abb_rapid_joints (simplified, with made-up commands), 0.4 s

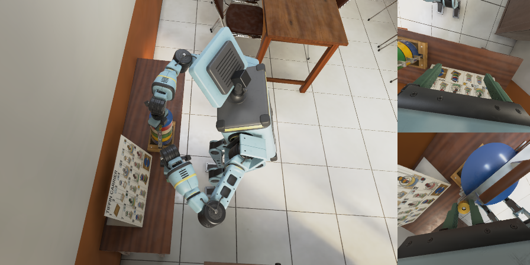R joints 127 0 -93 78 104 -90 -72, 471 73 279, 0 -1 -100, -49 -87 1, 25. L joints 129 69 -94 125 101 -95 57, 390 310 269, -1 -1 -100, 0 100 -1, 100. Torso joints 433. Base. Camera 353 791 1586, -7 -47 -88, -99 -4 10
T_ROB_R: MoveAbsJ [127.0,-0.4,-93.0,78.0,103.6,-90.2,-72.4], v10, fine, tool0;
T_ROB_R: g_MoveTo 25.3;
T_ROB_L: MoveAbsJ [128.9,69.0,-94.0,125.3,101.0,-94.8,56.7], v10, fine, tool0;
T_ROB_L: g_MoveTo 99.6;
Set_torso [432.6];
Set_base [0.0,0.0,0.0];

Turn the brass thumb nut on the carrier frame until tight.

T_ROB_R: MoveAbsJ [130.4,-0.9,-97.0,77.8,107.9,-86.9,-25.1], v40, fine, tool0;
T_ROB_R: g_MoveTo 17.3;
T_ROB_L: MoveAbsJ [129.3,69.1,-93.7,125.3,101.2,-95.0,56.5], v10, fine, tool0;
Set_torso [430.9];
Set_base [0.1,0.1,0.0];
